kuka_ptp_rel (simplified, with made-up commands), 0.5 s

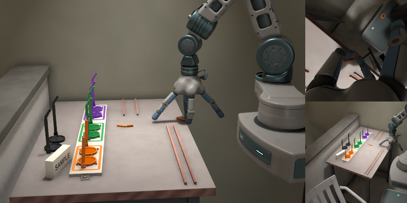R joints 108 -76 14 136 0 30 -114, 238 -303 11, 0 0 -100, 15 99 0, 5, tips 0 -11 157, 116 0 144, 0 13 158, -117 0 144. Torso joints 546. Base. Camera 657 936 494, -22 -93 -31, -97 23 0

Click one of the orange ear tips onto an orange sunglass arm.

PTP_REL {A1 10.23, A2 -6.75, A3 2.62, A4 0.80, A5 -3.94, A6 -10.07, A7 -1.86}
GRIP(0.0)
SET_thumb({thumb_x 0.0, thumb_y -1.1, thumb_z 0.0})
SET_index({index_x 1.1, index_y 0.0, index_z -0.1})
SET_middle({middle_x 0.0, middle_y 1.6, middle_z -0.5})
SET_ring({ring_x -1.4, ring_y 0.0, ring_z -1.3})
